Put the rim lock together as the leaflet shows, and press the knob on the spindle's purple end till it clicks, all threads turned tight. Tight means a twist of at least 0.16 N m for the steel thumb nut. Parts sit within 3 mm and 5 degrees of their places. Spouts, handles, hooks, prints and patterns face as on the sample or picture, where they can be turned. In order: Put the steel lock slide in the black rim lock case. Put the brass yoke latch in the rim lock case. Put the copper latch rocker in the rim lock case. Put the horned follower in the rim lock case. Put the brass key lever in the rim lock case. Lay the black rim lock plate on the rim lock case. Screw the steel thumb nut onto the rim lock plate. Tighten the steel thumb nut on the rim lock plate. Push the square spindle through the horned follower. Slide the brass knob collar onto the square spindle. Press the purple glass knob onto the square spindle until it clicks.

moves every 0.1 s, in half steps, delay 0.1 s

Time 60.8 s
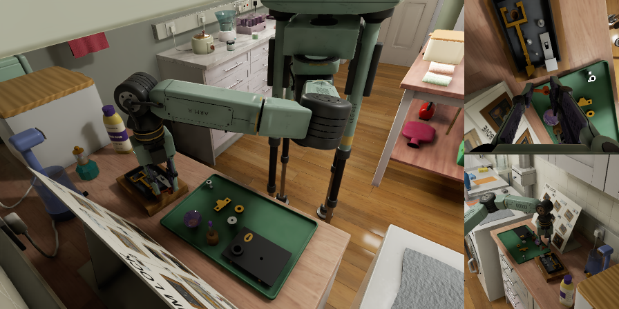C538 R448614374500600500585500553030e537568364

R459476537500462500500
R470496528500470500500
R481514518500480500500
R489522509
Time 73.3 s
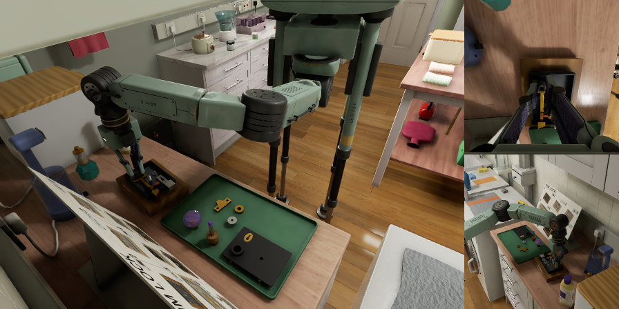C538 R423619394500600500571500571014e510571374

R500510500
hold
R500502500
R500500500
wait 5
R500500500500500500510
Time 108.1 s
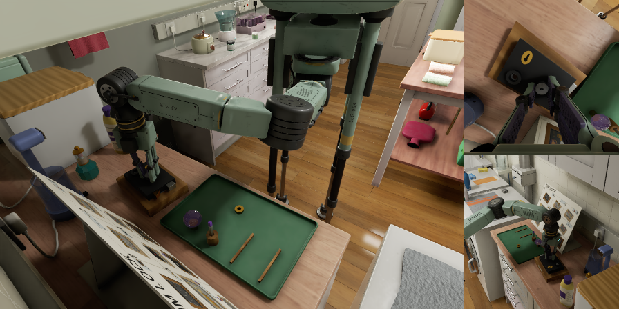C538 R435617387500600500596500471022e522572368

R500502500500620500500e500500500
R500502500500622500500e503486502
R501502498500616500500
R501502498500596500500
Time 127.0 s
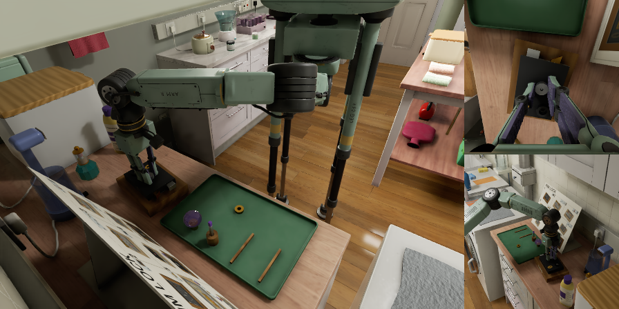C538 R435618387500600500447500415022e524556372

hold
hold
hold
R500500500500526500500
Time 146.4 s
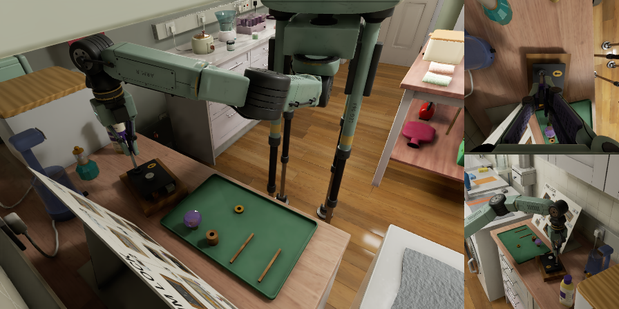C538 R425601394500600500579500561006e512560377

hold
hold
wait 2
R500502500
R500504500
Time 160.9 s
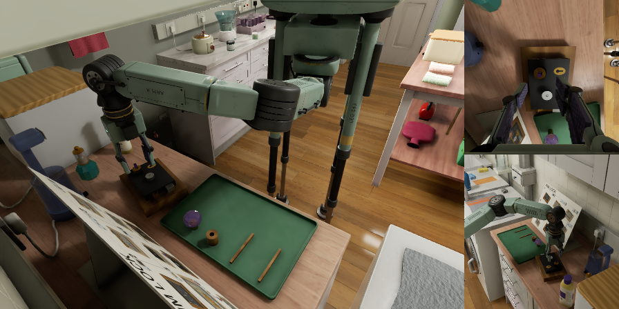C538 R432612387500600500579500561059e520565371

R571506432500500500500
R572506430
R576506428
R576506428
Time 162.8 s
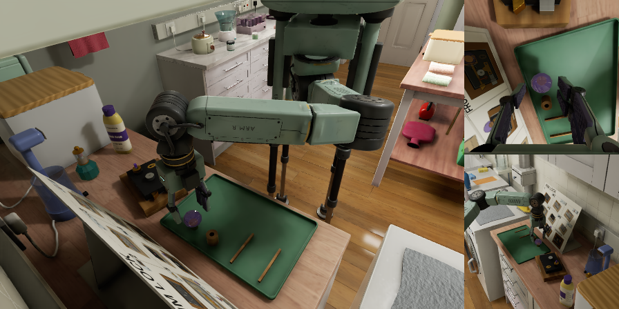C538 R468619353500600500580500561058e557570361

R500528500
R500528500
R500526500
R500522500
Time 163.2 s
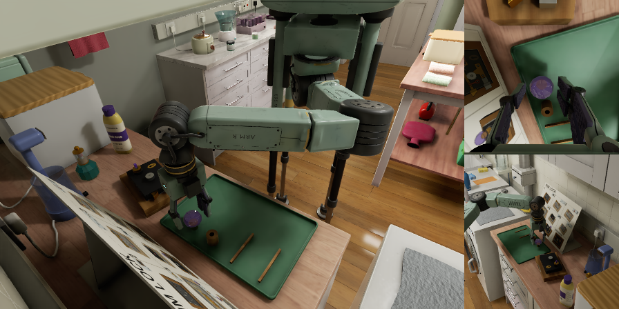C538 R468624353500600500579500561058e557572360

hold
hold
R500500500502500501476
hold
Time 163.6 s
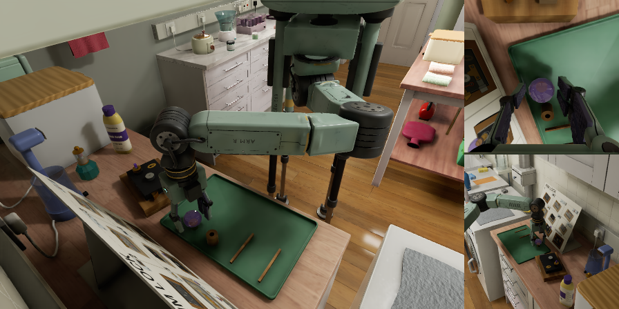C538 R468626353500600500580500561058e557573360

hold
hold
hold
hold
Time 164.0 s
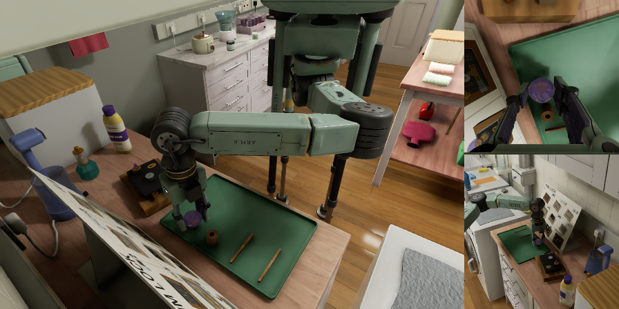C538 R468626353500600500579500561044e558574360

hold
hold
hold
hold
R500488500
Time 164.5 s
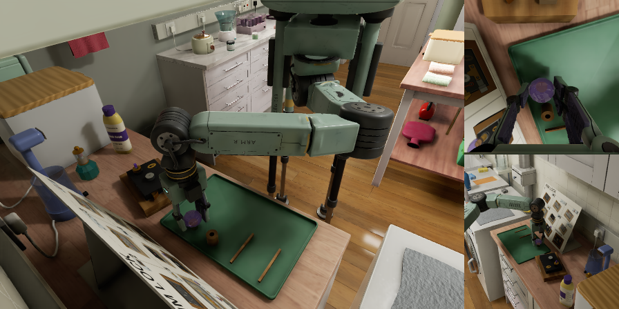C538 R468626353500600500580500561043e558574360

R499474502
R493460507
R483454518498502499500
R462460535498506499500
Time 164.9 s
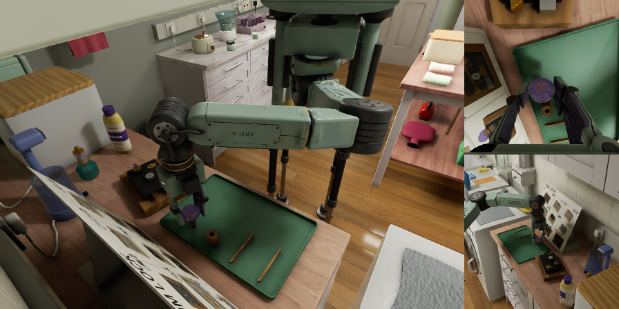C538 R466619355500600500580500560043e556570361

R444468552500510500500
R434472564500510500500
R428472570500512500500
R424470572500512500500
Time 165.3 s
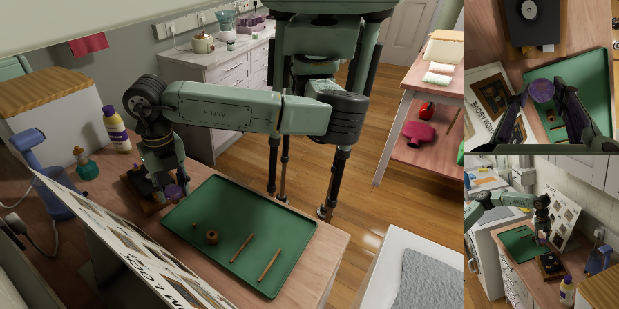C538 R453612368500600500584500554043e541566363

R424470572501512503500
R426472571501512503500
R426472571502512501500
R430474566500512500500
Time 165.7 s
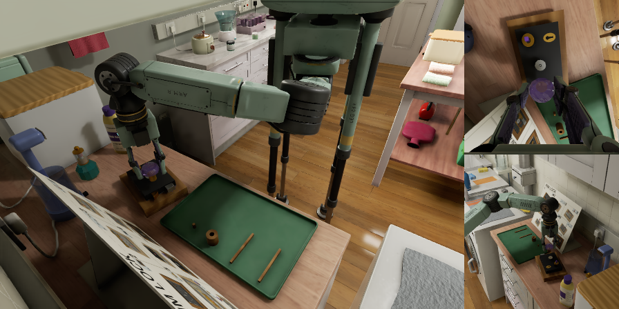C538 R436606383500600501589500546043e524563370

R440480558499510502500
R453488546499508502500
R465496532500506500500
R478506519
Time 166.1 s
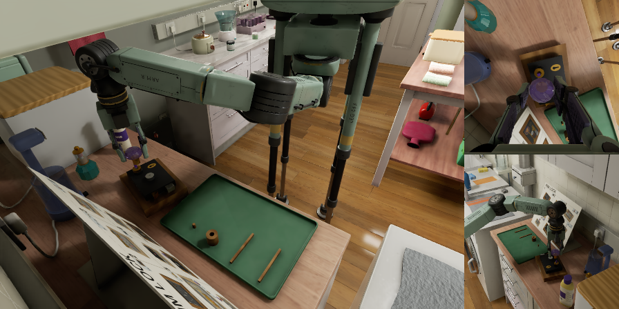C538 R426604394500600500591500540043e512562376

R491512511
R498510503
hold
hold
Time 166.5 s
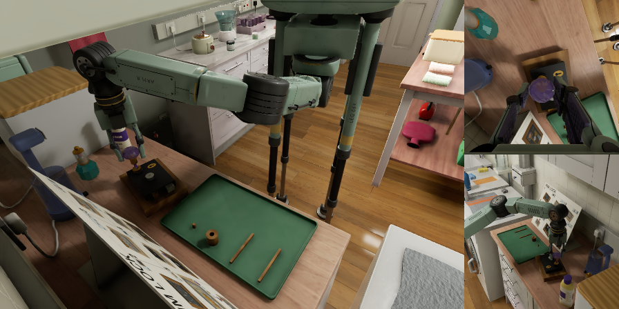C538 R424605395500600500592500540043e511562377

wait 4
R500500500
R500504500500502500500
R500508500
R500510500
R500510500
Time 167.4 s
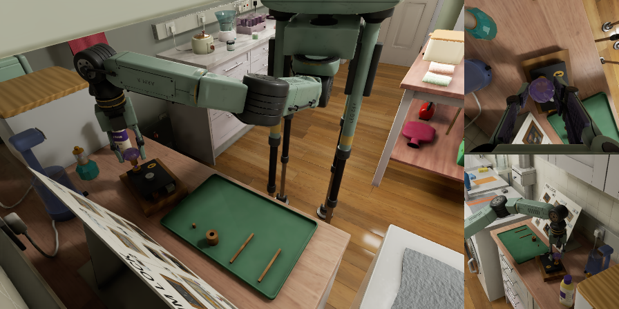C538 R424607395500600501592500539043e511563376

R501510498
R501508498
R501508498
R502508501
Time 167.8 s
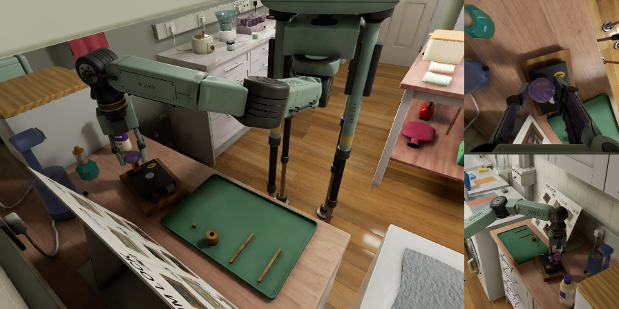C538 R424609395500600501592500539043e511564376

R502508501
R500504500
R500500500
hold
hold
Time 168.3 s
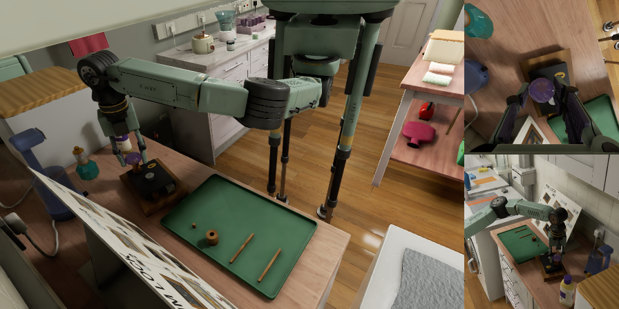C538 R424610395500600500592500539043e511565376

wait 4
R500502500
R500506500
R500512500
R500516500
R498520499
R498524499
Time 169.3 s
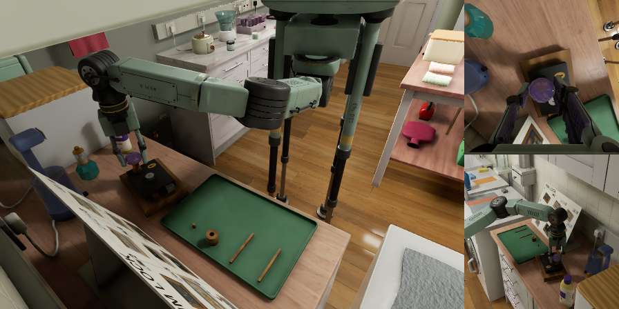C538 R424610395500600500592500539043e511565375

R501530498
R500532500
R498502499500500500500
R498502499501500498500
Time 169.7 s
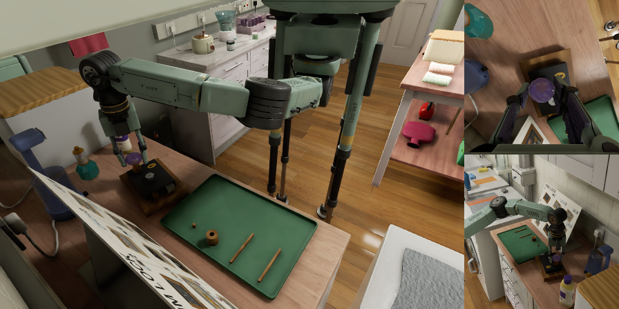C538 R425610395499600500592501539043e512565375

hold
hold
hold
hold
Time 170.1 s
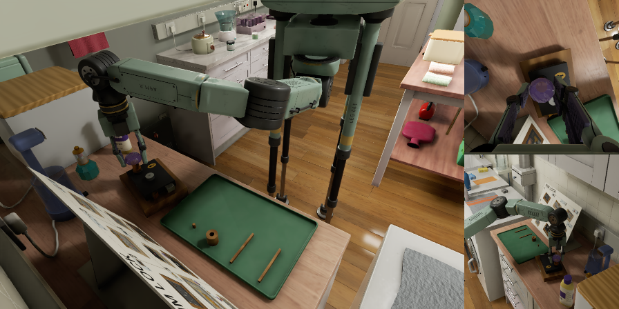C538 R424610395499600500592500539043e512565375

R500500500
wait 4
R500500500500500500511
hold
hold
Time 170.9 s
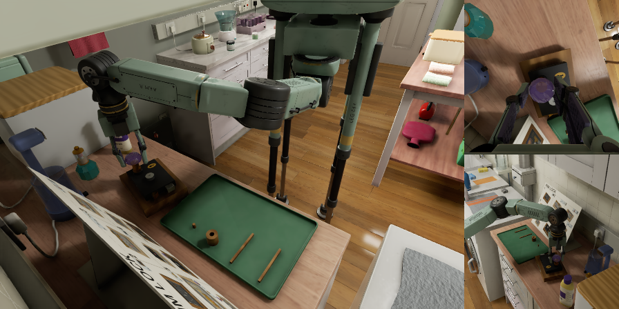C538 R424610395500600500592500539051e512565375

hold
hold
hold
R500490500
R500478500
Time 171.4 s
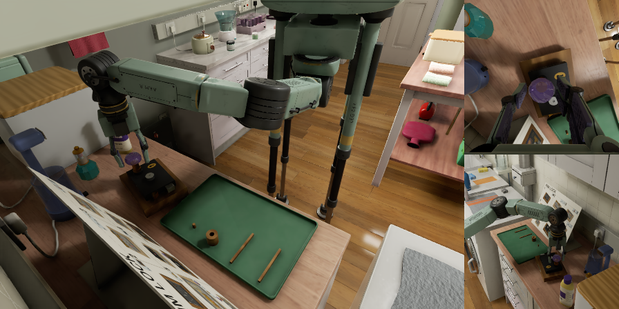C538 R424610395500600500592500539055e512564376

R500466500
R502458504500500500526
R509460516
R517468528
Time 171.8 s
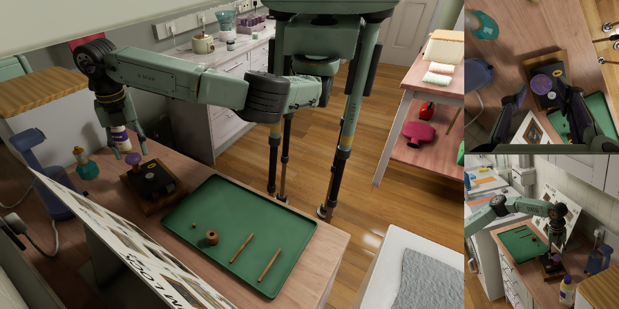C538 R425602396499600500592500539058e512561377

R533474527
R549476516
R567476504
R579476497
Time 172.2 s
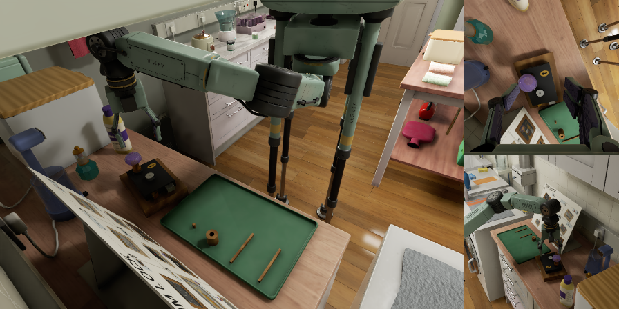C538 R435596400499600500592501539081e519557374

R577480496
R561484495
R541490496
R526494498
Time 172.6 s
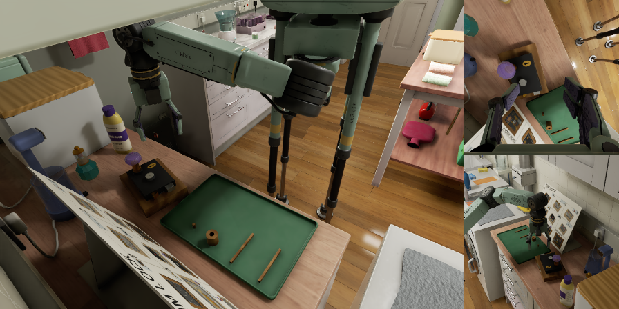C538 R448593399499600500592501539081e530555370

hold
hold
R500500500
hold
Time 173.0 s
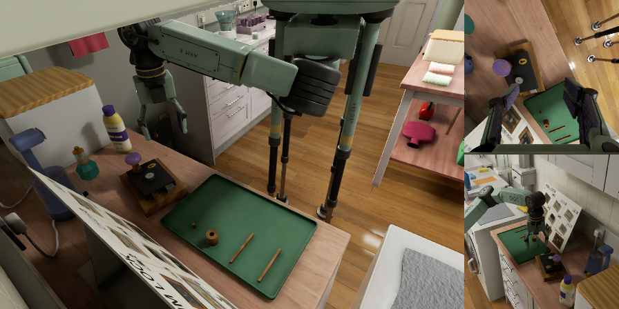C538 R450592399499600500592500539081e532555370

hold
hold
hold
hold
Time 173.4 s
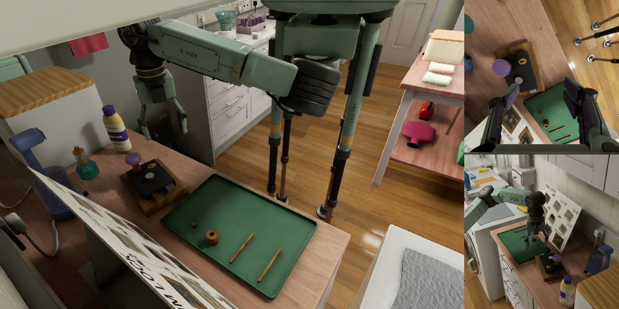C538 R450592399500600500592500539081e532555370

hold
hold
hold
hold
